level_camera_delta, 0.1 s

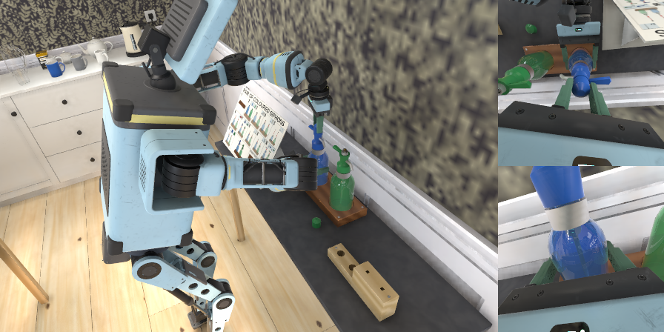R 185 831 1066, 91 14 38, 39 0 -92, 83. L 178 663 1063, 0 100 1, -12 -1 99, 30. Base. Camera 941, -7 61 79, 99 11 0

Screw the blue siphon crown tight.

R500500499500499500527 L500500500500501500516 B500500500
